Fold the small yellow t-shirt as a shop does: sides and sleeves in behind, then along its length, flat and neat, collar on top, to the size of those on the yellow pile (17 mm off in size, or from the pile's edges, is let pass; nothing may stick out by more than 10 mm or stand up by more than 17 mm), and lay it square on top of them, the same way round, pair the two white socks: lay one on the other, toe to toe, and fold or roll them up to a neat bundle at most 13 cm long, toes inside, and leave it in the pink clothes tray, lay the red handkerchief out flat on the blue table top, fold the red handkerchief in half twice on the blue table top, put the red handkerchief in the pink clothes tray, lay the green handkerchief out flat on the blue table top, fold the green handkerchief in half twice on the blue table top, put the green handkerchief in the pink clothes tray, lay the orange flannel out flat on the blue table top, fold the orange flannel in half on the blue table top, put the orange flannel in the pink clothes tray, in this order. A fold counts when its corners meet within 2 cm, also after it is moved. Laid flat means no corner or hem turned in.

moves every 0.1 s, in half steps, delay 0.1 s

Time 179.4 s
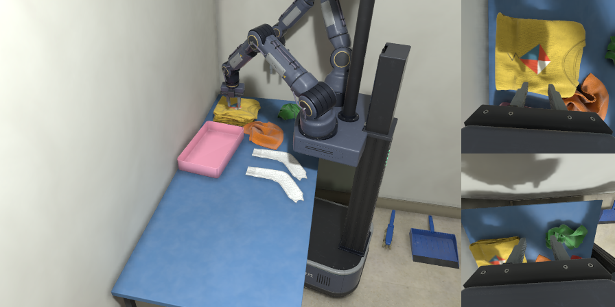C538 R556748738500600500598500478049e601630713 L499769695503599516598500478041e530659638

L502474475493500502500
L501474473493500502500
L502474475493500502500
L502474475493500502503
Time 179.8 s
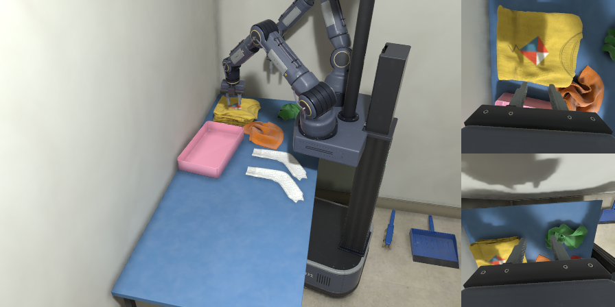C538 R556748738500600500598500478049e601630713 L499764690502599511598500478044e533654636

L502474475493500502500
L500474475493500502500
L502474475494500500500
L501474477494500500503
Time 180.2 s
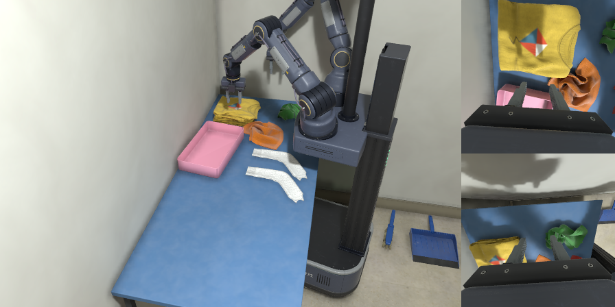C538 R556748738500600500598500478049e601630713 L499759685501600506598500478047e535649634

L501474477493500502500
L501478479493500502500
L499482483496500501500
L500488487496500501500
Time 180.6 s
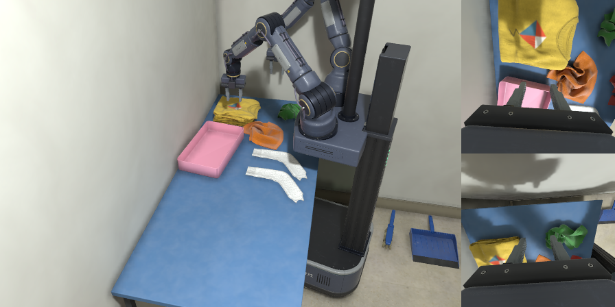C538 R556748738500600500598500478049e601630713 L499754682500600501598500478050e537646632

L501492492
hold
hold
hold
L499504508500498500500
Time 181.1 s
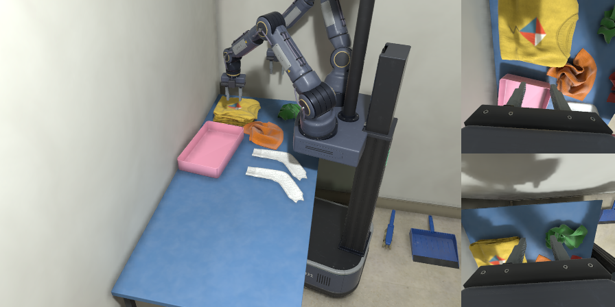C538 R556748738500600500598500478049e601630713 L499753681500600500598500478050e537646632

L496508518500496500500
L495516528500496500500
L490522535502494501500
L491528539502492501500
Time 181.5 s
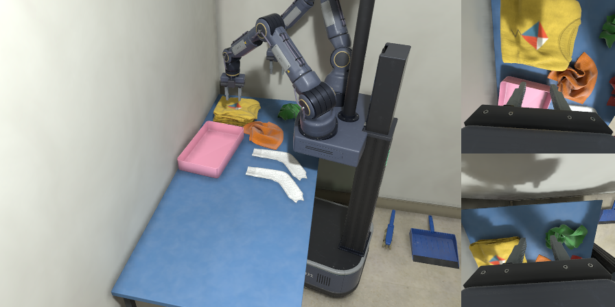C538 R556748738500600500598500478049e601630713 L498756686500600500598500481050e536651637

L491532539500492500500
L492534535500490500500
L492536529502490501500
L494538523502492501500
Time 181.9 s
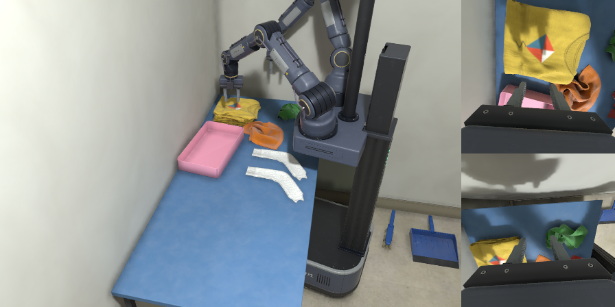C538 R556748738500600500598500478049e601630713 L496764695500600500599500488050e535661643

L497538516500492500500
L499540508500494500500
L501540504502496501500
L501542503502498501500
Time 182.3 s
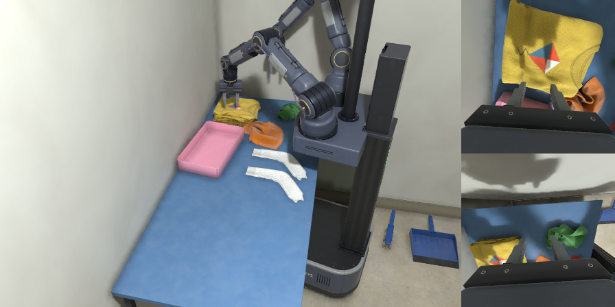C538 R556748738500600500598500478049e601630713 L495773698500600500600500493050e533668647

L502540501e499532515
L501534498
L501522498
L501512496
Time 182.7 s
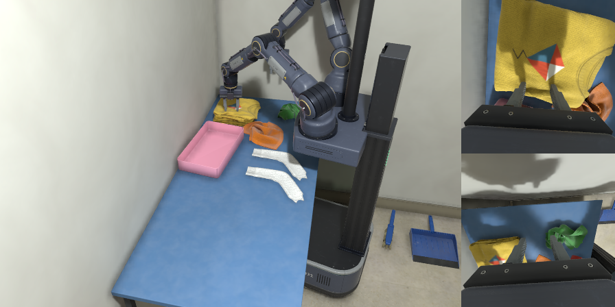C538 R556749738500600500598500478049e601630713 L495780698500600500600500493050e533673649

hold
hold
L501498498
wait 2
L501500498
L501502498
